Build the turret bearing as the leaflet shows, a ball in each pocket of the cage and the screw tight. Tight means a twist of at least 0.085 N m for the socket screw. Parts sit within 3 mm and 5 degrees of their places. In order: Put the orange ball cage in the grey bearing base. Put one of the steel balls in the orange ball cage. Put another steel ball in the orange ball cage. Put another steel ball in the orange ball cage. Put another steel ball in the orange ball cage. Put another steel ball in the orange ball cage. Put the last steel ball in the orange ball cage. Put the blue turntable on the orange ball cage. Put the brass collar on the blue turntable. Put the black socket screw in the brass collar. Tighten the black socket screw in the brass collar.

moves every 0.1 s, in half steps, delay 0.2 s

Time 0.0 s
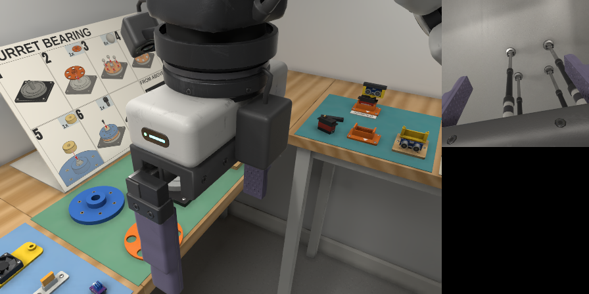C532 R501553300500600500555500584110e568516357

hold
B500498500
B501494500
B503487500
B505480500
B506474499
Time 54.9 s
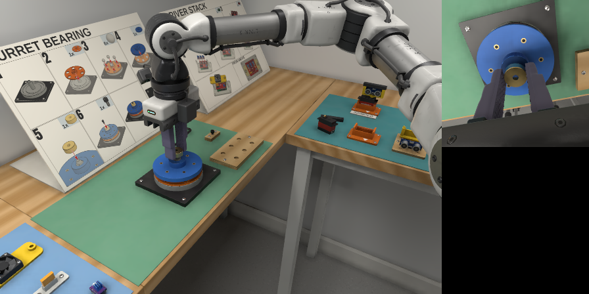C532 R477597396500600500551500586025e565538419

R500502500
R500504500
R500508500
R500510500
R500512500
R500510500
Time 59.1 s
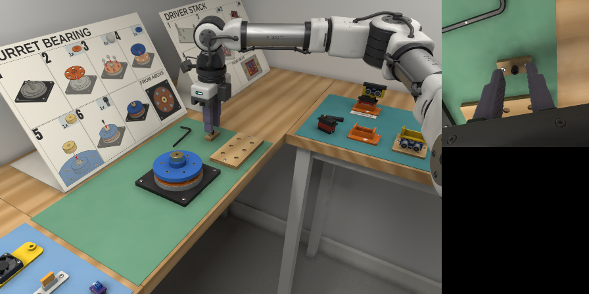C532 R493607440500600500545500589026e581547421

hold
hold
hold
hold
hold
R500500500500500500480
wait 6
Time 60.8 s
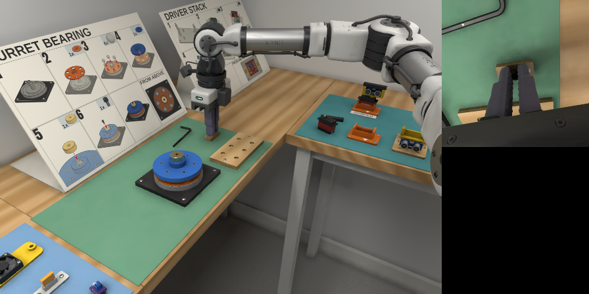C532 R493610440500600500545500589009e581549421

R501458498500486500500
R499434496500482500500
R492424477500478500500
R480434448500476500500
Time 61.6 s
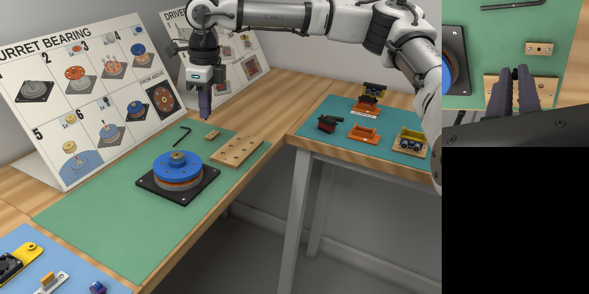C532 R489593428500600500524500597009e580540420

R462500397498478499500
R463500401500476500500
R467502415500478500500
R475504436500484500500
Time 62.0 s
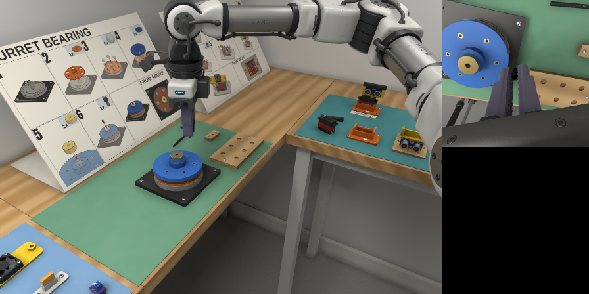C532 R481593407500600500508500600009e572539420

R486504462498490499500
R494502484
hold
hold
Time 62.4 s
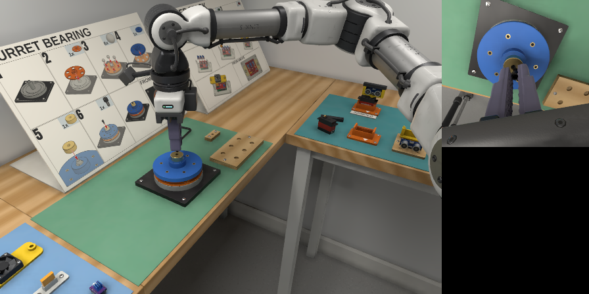C532 R477594396500600500498500600009e565539419

R500502500
R500506500
R498510499
R500510500
R500510500
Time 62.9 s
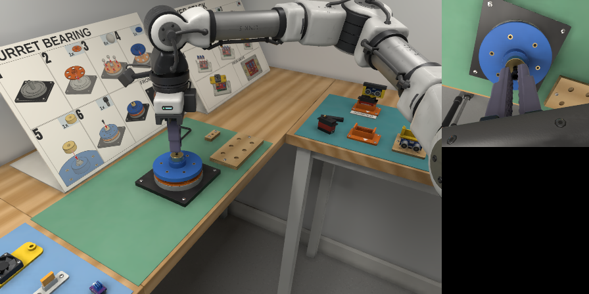C532 R477594396500600500498500600009e564539419

R500510500
R500510500
R500510500
hold
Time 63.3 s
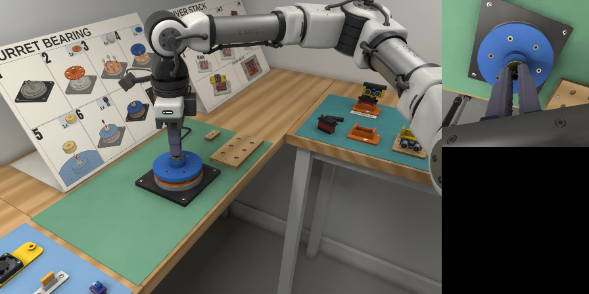C532 R477596396500600500498500600009e564540419

hold
R500504500500516500500
R500504500500536500500
R500504500499568502500
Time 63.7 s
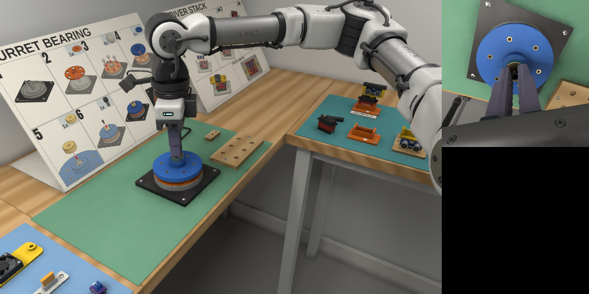C532 R477597396500600500498500600009e564540419

R500504500499594502500
R500504500499610502500
R501504498498614499500
R499504498498616499500
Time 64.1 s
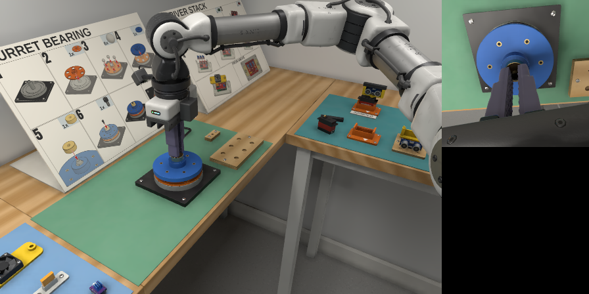C532 R477597396499600500538500592009e565539419

R499504498500616500500
R499504498499616502500
R499504498499616502500
R499504498498616501500
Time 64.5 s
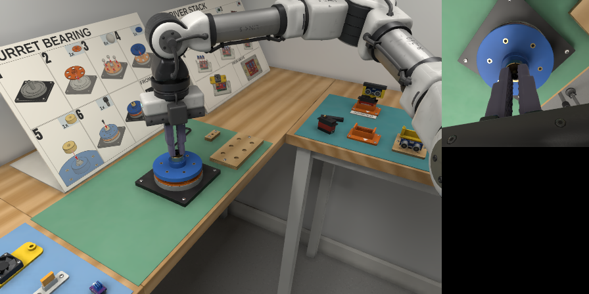C532 R477597396500600500593500538009e565535418

R499502498499614502500
R499502498499614502500
R498502499499616502500
R496502499499616502500e499488496
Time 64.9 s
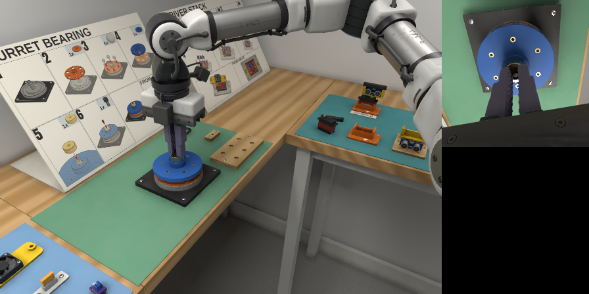C532 R477597396500600501588500452009e565530417

R496502499499616502500e500502500
R496502499499614502500
R496502499499614502500e501504502
R496502499499614502500e501510504
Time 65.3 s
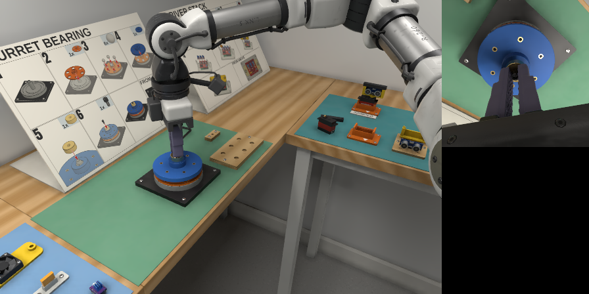C532 R477597396501600500527500404009e565527416

R496502499499614504500
R496502499499614502500e501490496
R496502499499616502500e499508502
R498502501499616502500
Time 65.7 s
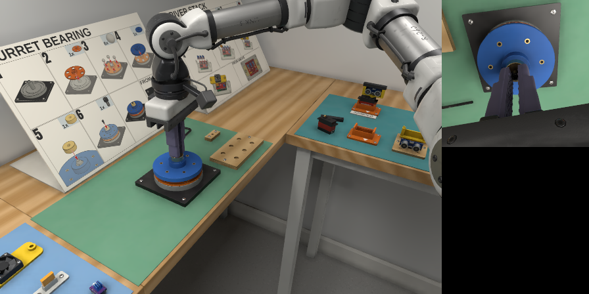C532 R477597396500600500451500413009e565527416

R498502501499614502500e500498500
R498502501499614502500e499506502
R498502501500614500500
R498502501499616502500e499490496
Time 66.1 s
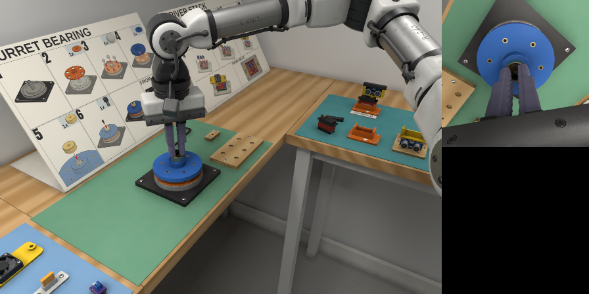C532 R477597396500600500403500474009e565527416

R498502499499616502500e498506501
R498502501499614502500e497512503
R498502501500606500500
R498502499500570500500
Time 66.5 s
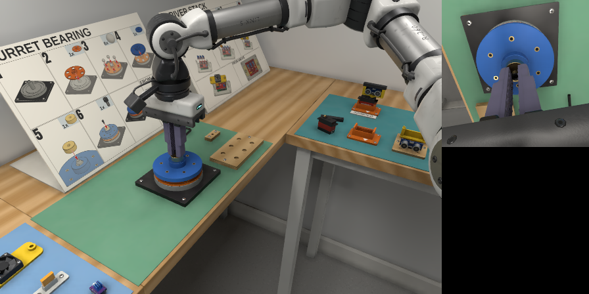C532 R477597396500600500414500551009e565527416

R498502499500530500500
hold
hold
R500502500500500500510
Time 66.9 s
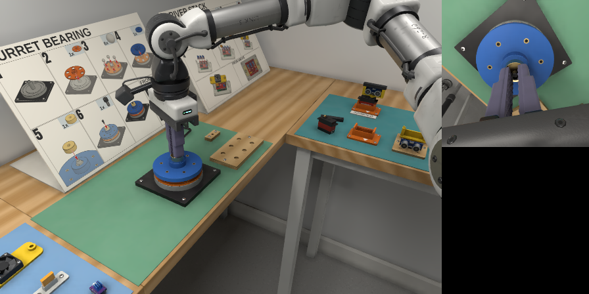C532 R477597396500600500442500581009e565526416

R500502500500498500507
hold
hold
R500500500499492502500
R500500500500456500500
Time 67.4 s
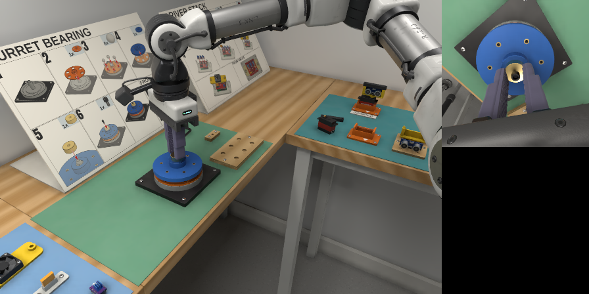C532 R477598396500600500441500581019e564526416

R499500502500414500500
R498500499501388498500
R500500500500382500500
R500500500500382500500
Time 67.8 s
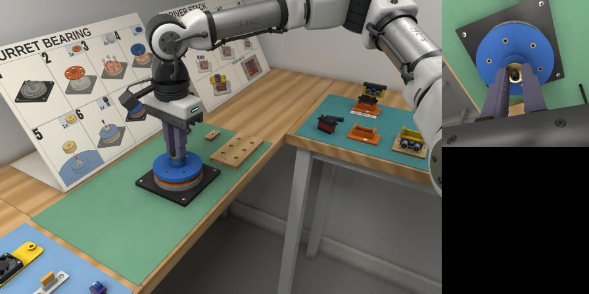C532 R477598396500600500421500561016e565528416

R501500502502382501500e500532508
R500500500502382499500
R501500498501382498500
R500500500501382498500
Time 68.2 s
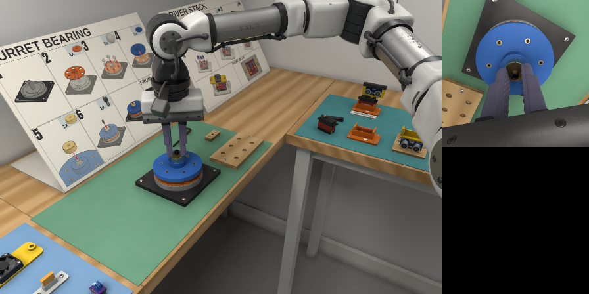C532 R477597396500600500403500474016e565533418

R500500500500382500500
R500500500500382500500
R500500500500382500500
R500500500500382500500
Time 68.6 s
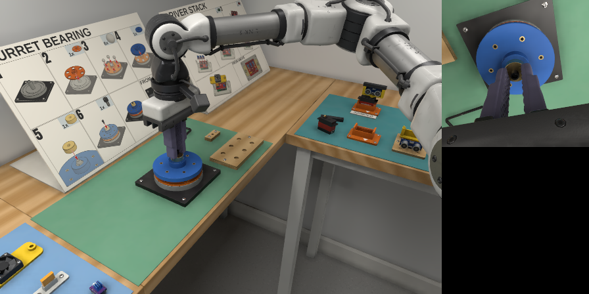C532 R477597396500600500453500412016e565538419

R500500500501382498500
R500500500501384498500
R498500499500384500500e495524503
R500500500500382500500
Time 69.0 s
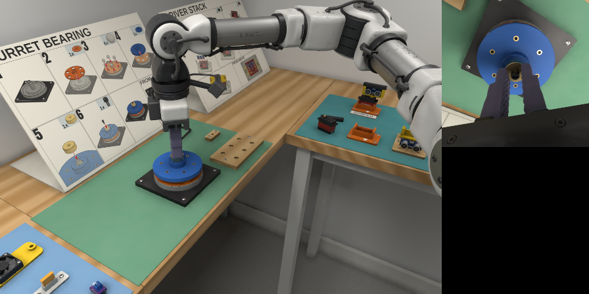C532 R477597396500600500532500405016e565541420

R500500500500382500500
R500500500501382498500
R500500500501382498500
R500500500500382500500
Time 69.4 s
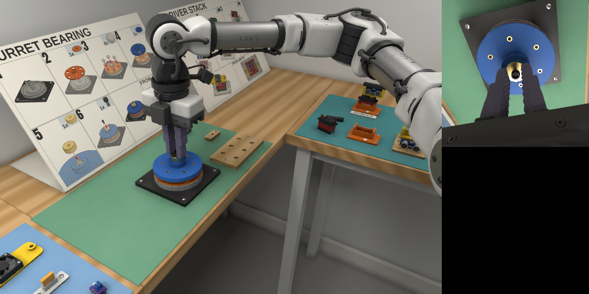C532 R477597396500600500591500458016e564545420

R500500500500382500500
R502498501500382500500
R500500500501382498500
R500500500501382498500
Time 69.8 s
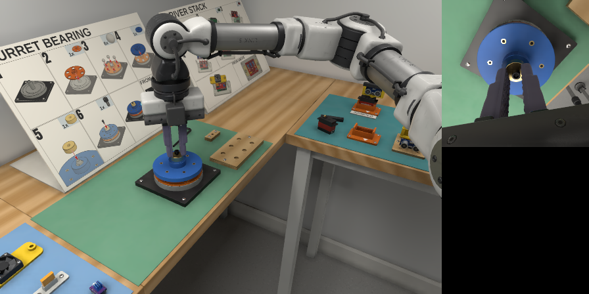C532 R477597396500600500592500538016e564547420

R500500500500382500500
R500500500500382500500e500514500
R500500500500390500500
R500500500501428498500
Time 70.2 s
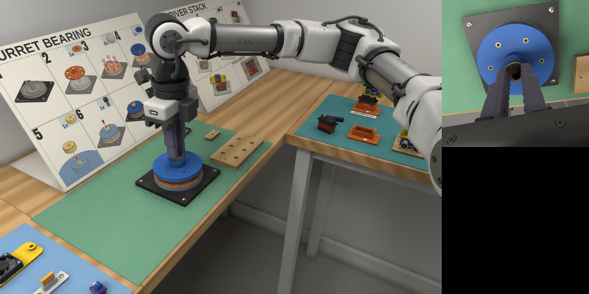C532 R477597396500600500535500593016e564549420

R500498500500470500500
hold
hold
hold
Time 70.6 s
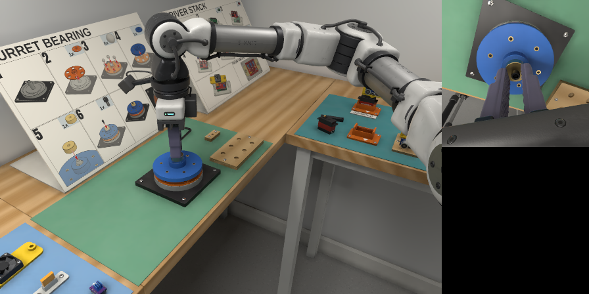C532 R477597396500600500494500600016e563551420

R500500500500500500484
hold
hold
hold
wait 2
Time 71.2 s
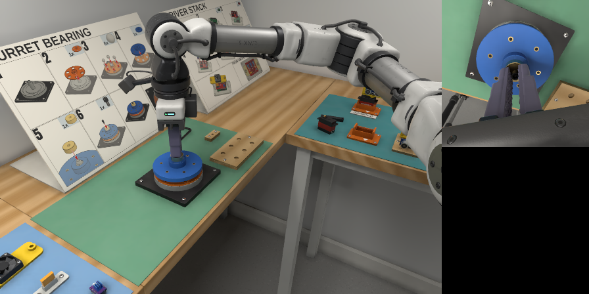C532 R477597396500600500494500600010e564551420

R501500498500526500500
R501500498500568500500
R501500498500602500500
R501500498500616500500
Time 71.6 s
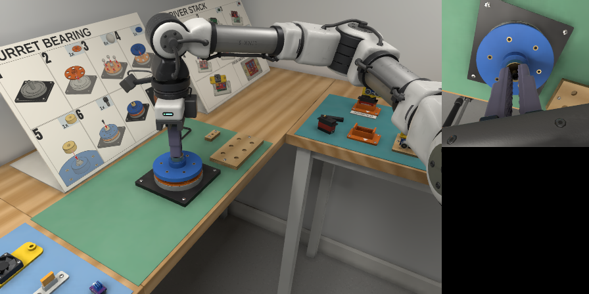C532 R477597396500600500505500600009e564551420

R501500498500618500500
R501500498500618500500
R501500498499618502500
R501500498499618502500
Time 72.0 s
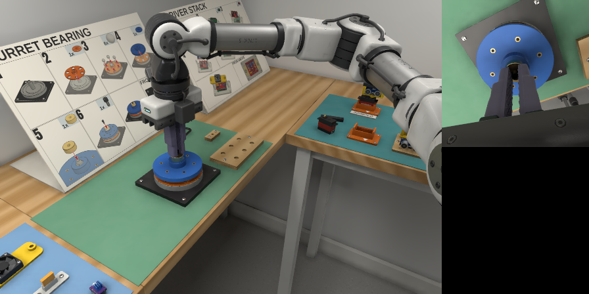C532 R477597396500600501574500567009e564548420

R499500498499618502500
R499500498498618501500
R499500498499618502500
R499500498499620502500e502488499
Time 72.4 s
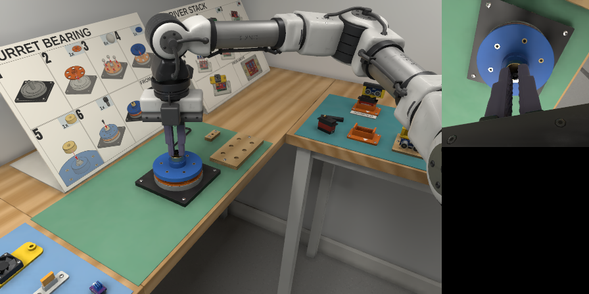C532 R477597396500600501600500492009e564544420

R499500498499618502500
R499500498499618502500
R498500499499618502500
R496500499499618502500
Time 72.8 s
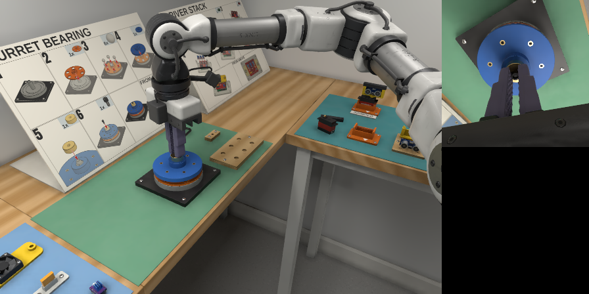C532 R477597396500600500562500422009e565542419

R496500499499618502500
R496500499499618502500
R496500499499618502500
R498498499501618502500
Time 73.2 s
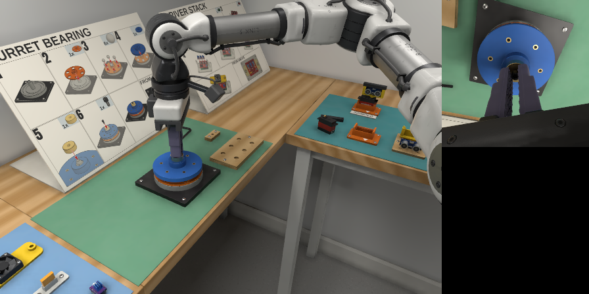C532 R477597396501600500495500400009e565537418

R498498499501618502500
R498498499499616502500
R498498499499616502500
R498498501499618502500e498480493
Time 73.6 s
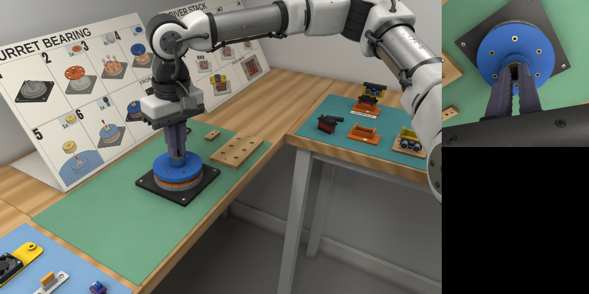C532 R477597396500600500418500443009e565532417

R498498501499618502500e498506501
R498498501499618502500
R498498499499618502500e499490496
R498498499499618502500
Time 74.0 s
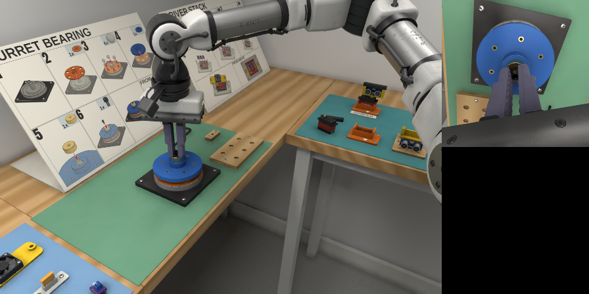C532 R477597396500600500402500521009e565529416

R498498499500592500500
R498498499500550500500
hold
hold
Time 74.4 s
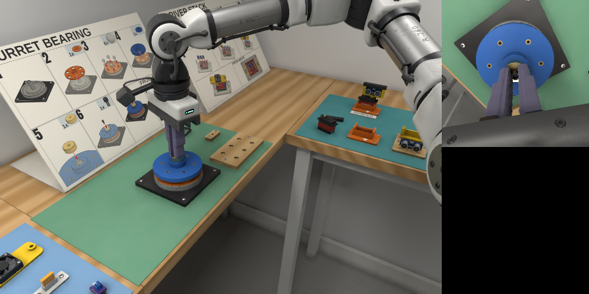C532 R477597396500600500439500579009e565526415

hold
R500498500499498502510
R500498500499498502507
hold
R498498499500500500500
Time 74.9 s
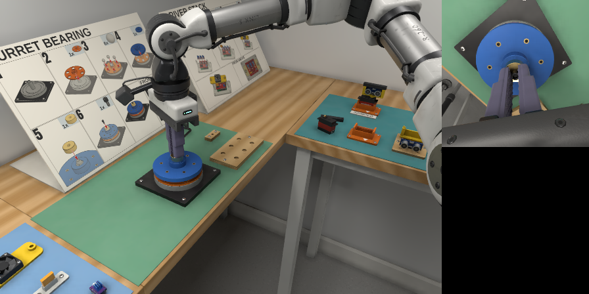C532 R477597396500600500441500581009e565525415

hold
hold
R502502501500476500500
R502500501500432500500
